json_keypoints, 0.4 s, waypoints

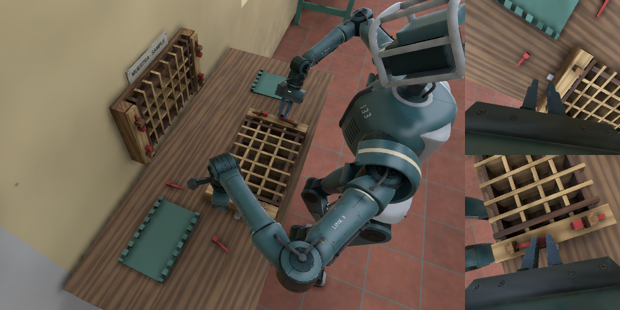R 374 -167 94, 6 47 -88, 99 -13 0, 15. L 421 340 172, 0 0 -100, 26 -97 0, 18. Base. Camera 235 740 1039, 22 -54 -81, -92 -38 1
{"right": {"points": [366.7, -223.6, 200.0, 357.0, -165.3, 94.1, 391.6, -169.7, 94.3]}, "left": {"points": [420.6, 340.4, 291.6, 425.4, 321.7, 171.6, 415.7, 358.4, 171.5]}, "base": [0.0, 0.0, 0.000]}

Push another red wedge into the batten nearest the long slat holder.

{"right": {"points": [370.0, -217.8, 200.3, 360.8, -161.5, 94.3, 380.8, -161.9, 94.3]}, "left": {"points": [419.9, 340.0, 291.8, 425.4, 321.5, 171.9, 415.5, 358.1, 171.8]}}
